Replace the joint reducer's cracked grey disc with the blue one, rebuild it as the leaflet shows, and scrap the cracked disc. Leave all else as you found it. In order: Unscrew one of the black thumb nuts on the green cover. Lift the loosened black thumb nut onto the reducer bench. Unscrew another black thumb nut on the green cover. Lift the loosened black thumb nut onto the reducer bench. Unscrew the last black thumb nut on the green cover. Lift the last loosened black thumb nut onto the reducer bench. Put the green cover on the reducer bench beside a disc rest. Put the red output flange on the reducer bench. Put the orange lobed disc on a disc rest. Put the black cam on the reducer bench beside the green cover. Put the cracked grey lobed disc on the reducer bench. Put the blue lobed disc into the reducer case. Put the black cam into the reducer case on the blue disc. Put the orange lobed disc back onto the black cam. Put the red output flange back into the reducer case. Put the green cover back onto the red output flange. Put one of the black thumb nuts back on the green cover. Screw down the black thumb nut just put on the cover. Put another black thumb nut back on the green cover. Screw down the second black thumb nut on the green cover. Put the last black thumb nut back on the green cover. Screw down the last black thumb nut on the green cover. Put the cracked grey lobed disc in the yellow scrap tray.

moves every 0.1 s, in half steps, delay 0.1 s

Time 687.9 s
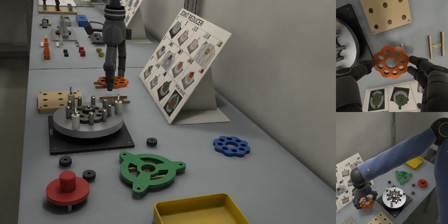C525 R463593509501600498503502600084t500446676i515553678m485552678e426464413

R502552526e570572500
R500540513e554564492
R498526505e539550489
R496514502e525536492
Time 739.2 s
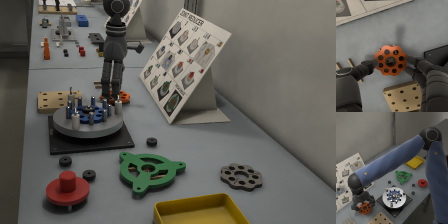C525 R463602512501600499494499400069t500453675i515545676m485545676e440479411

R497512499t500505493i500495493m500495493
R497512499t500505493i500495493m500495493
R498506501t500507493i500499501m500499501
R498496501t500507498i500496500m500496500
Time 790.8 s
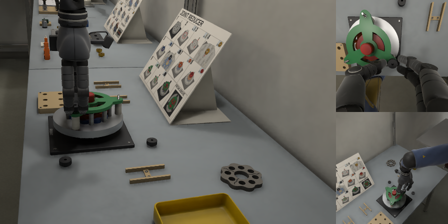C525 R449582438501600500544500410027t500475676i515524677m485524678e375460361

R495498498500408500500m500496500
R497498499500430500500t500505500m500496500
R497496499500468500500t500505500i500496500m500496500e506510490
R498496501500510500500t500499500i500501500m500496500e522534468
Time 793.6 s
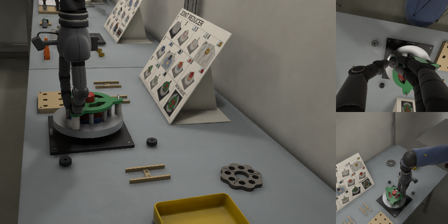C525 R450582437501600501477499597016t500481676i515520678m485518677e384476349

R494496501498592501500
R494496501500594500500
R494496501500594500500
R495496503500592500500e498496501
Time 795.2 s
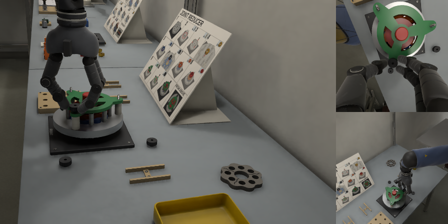C525 R449582438500600500600500500023t500477677i515524678m485522677e385476349

R497496499500436500500t500498500e494492501
R497496499499414498500i500500501m500501500
R497496499499408498500i500501500
R499498498500406500500t500499500
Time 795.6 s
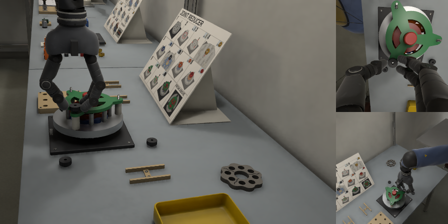C525 R449582437501600500588499547025t500476676i515524678m485522677e384473350

R499498498500406500500m500501501e492494502
R499496498500406500500
R500496500500408500500
R500498500500408500500e494492505
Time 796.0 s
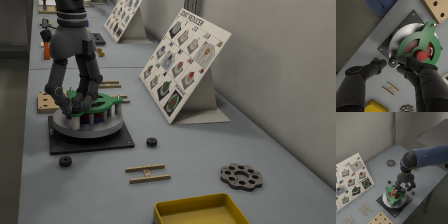C525 R450582437501600500535499594027t500475676i515524678m485524678e382471352

R500498500500408500500
R498496501500408500500
R498496501500408500500
R499496503500408500500e497490506
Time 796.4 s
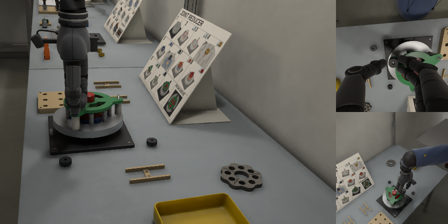C525 R450582437500600500465500594027t500475676i515524678m485524678e381468354

R499496503502408499500
R499498503502408499500
R498498501499406498500e494488510
R499496503499406498500
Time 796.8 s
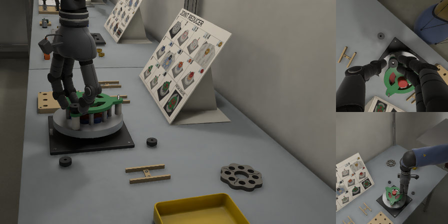C525 R450582437500600501412500548027t500475676i515524678m485524678e379466356

R497496504500408500500
R496498502500408500500e493490508
R496498502502408499500
R496496505500406500500
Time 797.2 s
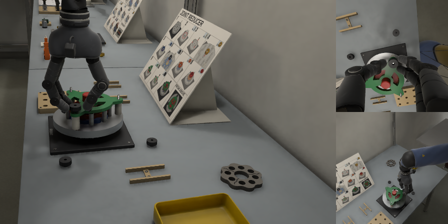C525 R451582438500600500402501478027t500475676i515524678m485524678e377463359

R496496505500408500500
R496496502500408500500e493488508
R496498500502408499500
R494498501502408499500
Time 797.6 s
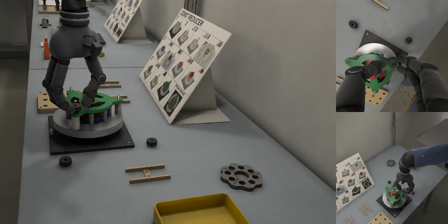C525 R450582438500600500440500420027t500475676i515524678m485524678e376460361

R494498501500408500500
R496496502499410498500e511518483
R496496502502410499500
R495498498500410500500
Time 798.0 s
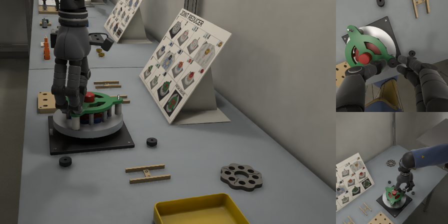C525 R450582439501600501507501400027t500475676i515524678m485524678e376461360

R495496498500410500500m500498499
R495496503500406500500t500504500i500496500m500494499
R496498500500406500500
R496498497500422500500t500504500i500496500m500495500
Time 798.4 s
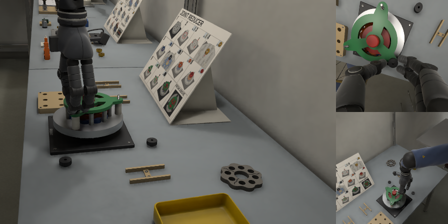C525 R449582438500600500570500429023t500476676i515523678m485521678e374458362

R497496499500460500500t500504500i500496500m500501500e505512488
R498496501500504500500t500504500i500496500e520534469
R499496503500542500500t500501500i500501500e525538466
R499498503500566500500t500503499i500498499m500496499
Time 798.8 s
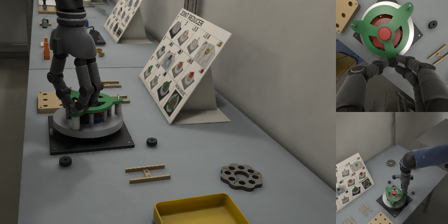C525 R449582438500600501582500443018t500479677i515520678m485520678e377463358

R499498503499580498500t500507497i500496498m500493499
R499496503499588498500t500510496i500493498m500491498
R501496502500592500500i500493498m500493498
R503496501500594500500i500493498
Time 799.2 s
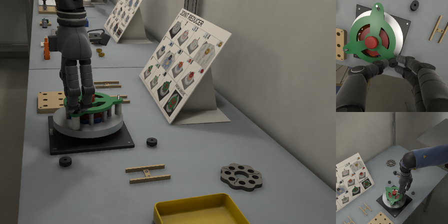C525 R449582438501600501533500406016t500480676i515520678m485518678e379466356

R501496502500594500500m500493498
R500496500500592500500
R502496499500594500500
R502496499500592500500
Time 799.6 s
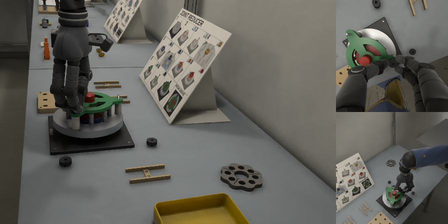C525 R450582438500600501463501407016t500480676i515519678m485517678e382469353

R501496497500594500500
R501496497497592499500
R499496498497592499500e507508496
R499496498500590500500e496496502
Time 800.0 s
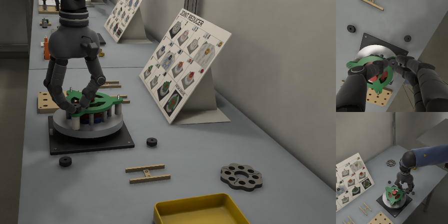C525 R450582438501600500411501454016t500480676i515519678m485518678e383472352

R498496496500592500500e494494501
R498496496500592500500
R498496496500592500500
R496496497500592500500
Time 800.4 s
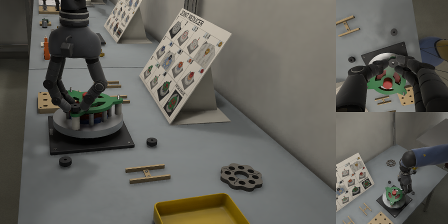C525 R450582438500600501402500522016t500481676i515519678m485518678e383472351

R496496497498594501500
R496496497498594501500
R495496498499594498500e503510494
R495496498499594498500
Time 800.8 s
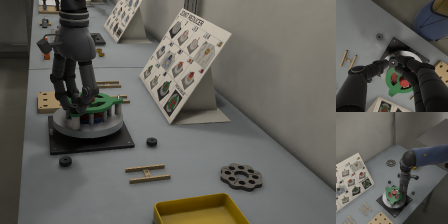C525 R450582437501600501441500581016t500481676i515519678m485518678e384474350

R495496498500592500500
R496496500501594502500
R496496500500594500500
R494496501500592500500
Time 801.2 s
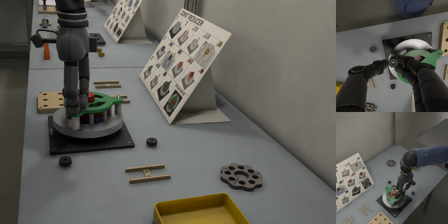C525 R450582437501600501509499600016t500481676i515519678m485518678e386477348

R495496503500590500500m500492497e504508495
R496496502500590500500e494492505
R495496503500592500500
R495496503500592500500
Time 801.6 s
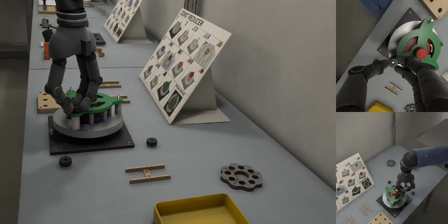C525 R449582437501600500571499570015t500481676i515519678m485517678e385477348

R497496504500592500500
R497496504500592500500e508510494
R497496504502576499500t500505499i500496499m500496499e500504496
R497496504502538499500t500501500i500499500m500499500e492494502
